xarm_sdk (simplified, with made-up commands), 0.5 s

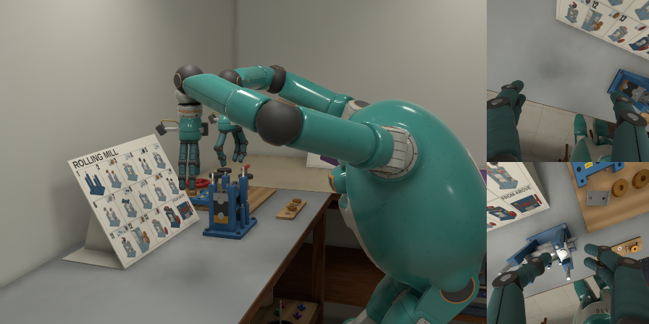R 474 -116 997, -1 -2 -100, -56 -83 3, 49, tips 0 -34 145, 12 33 147, -12 32 146. L 536 230 1029, 0 0 -100, 0 -100 0, 126, tips 0 75 145, 12 -74 147, -12 -74 147. Base. Camera 313 1592 1369, 7 -97 -22, -100 -7 -1
right.set_servo_cartesian([473.7, -116.5, 997.5, 178.5, -0.4, -33.8])
right.set_gripper_position(330)
right.move_thumb(0.0, -33.7, 145.2)
right.move_index(11.5, 32.6, 146.5)
right.move_middle(-11.5, 32.2, 146.2)
left.set_servo_cartesian([536.1, 229.8, 1029.3, 180.0, 0.0, 0.0])
left.set_gripper_position(850)
left.move_thumb(0.0, 75.1, 145.4)
left.move_index(11.5, -74.0, 146.6)
left.move_middle(-11.5, -74.0, 146.6)
base.move(0.0, 0.0, 0.0)

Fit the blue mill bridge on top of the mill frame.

right.set_servo_cartesian([520.3, -201.8, 942.8, 179.1, -0.5, -67.8])
right.set_gripper_position(337)
right.move_thumb(0.0, -34.2, 145.0)
right.move_index(11.5, 33.3, 146.5)
right.move_middle(-11.5, 32.7, 146.1)
left.set_servo_cartesian([536.3, 229.6, 1029.4, 180.0, 0.0, 0.0])
base.move(0.0, 0.1, 0.0)
